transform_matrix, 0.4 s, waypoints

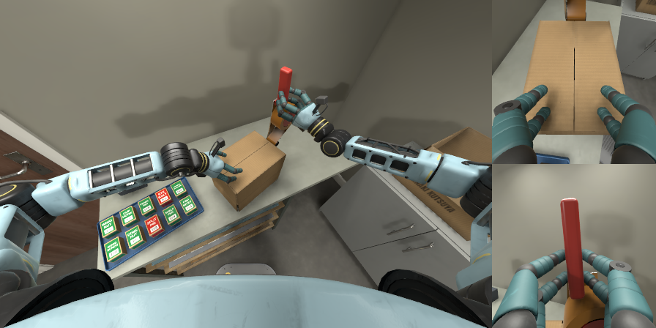R 616 -125 397, 74 64 21, 65 -76 4, 15, tips 19 -16 130, 19 15 131, -19 18 131, -19 -13 130. L 460 63 219, 43 -48 -76, -75 -67 0, 75, tips 19 46 131, 19 -45 131, -19 -45 131, -19 45 131. Base. Head 0 55. Camera 124 -1 716, 57 0 -82, 0 -100 0
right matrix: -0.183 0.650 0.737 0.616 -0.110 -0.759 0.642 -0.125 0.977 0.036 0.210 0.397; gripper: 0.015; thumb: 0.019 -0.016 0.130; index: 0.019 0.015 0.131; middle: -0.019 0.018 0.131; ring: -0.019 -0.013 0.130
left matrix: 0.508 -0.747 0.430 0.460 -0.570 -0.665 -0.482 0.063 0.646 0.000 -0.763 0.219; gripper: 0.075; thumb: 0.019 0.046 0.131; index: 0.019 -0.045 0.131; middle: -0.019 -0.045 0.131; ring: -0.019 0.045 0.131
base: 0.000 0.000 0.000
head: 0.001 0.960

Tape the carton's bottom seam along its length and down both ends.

right matrix: -0.348 0.648 0.678 0.592 0.064 -0.705 0.706 -0.101 0.935 0.289 0.204 0.414; gripper: 0.000; thumb: 0.018 0.013 0.115; index: 0.018 -0.029 0.096; middle: -0.020 -0.029 0.093; ring: -0.020 0.027 0.100
left matrix: 0.511 -0.744 0.431 0.461 -0.571 -0.668 -0.477 0.063 0.643 -0.002 -0.766 0.210; index: 0.019 -0.046 0.131; middle: -0.019 -0.046 0.132; ring: -0.019 0.050 0.132
